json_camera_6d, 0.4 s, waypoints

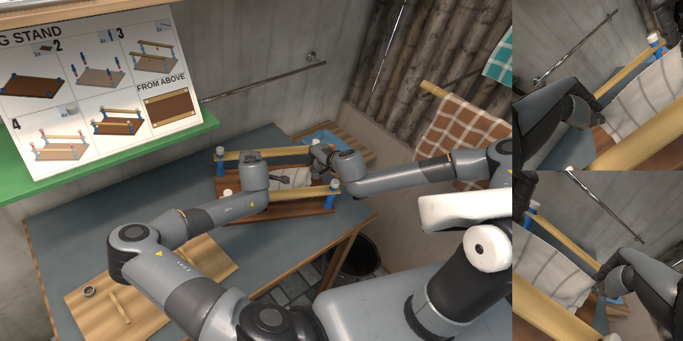R 183 -11 1111, -14 48 87, -25 -86 44, 0, tips 14 42 124, 24 51 125, 6 51 125, -13 48 120. L -12 12 1075, -9 48 87, 7 88 -48, 0, tips 16 -39 124, 24 -50 125, 6 -48 125, -13 -48 121. Base. Camera 1730, 7 -70 -71
{"right": {"position": [0.183, -0.011, 1.111], "rotation": [-0.958, 0.153, -0.242, -0.248, -0.864, 0.437], "gripper": 0.000, "thumb": [0.014, 0.042, 0.124], "index": [0.024, 0.051, 0.125], "middle": [0.006, 0.051, 0.125], "ring": [-0.013, 0.048, 0.120]}, "left": {"position": [-0.012, 0.012, 1.075], "rotation": [0.994, -0.019, 0.109, 0.069, 0.875, -0.479], "gripper": 0.000, "thumb": [0.016, -0.039, 0.124], "index": [0.024, -0.050, 0.125], "middle": [0.006, -0.048, 0.125], "ring": [-0.013, -0.048, 0.121]}, "base": [0.000, 0.000, 0.000]}

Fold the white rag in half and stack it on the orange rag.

{"right": {"position": [0.182, -0.008, 1.112], "rotation": [-0.958, 0.154, -0.242, -0.249, -0.864, 0.438], "gripper": 0.000, "thumb": [0.022, 0.074, 0.108], "index": [0.022, 0.031, 0.116], "middle": [0.006, 0.042, 0.119], "ring": [-0.012, 0.048, 0.120]}, "left": {"position": [-0.012, 0.014, 1.076], "rotation": [0.994, -0.019, 0.108, 0.069, 0.876, -0.478], "gripper": 0.000, "thumb": [0.021, -0.072, 0.109], "index": [0.022, -0.031, 0.116], "middle": [0.006, -0.038, 0.120], "ring": [-0.013, -0.048, 0.121]}, "base": [0.000, 0.000, 0.000]}
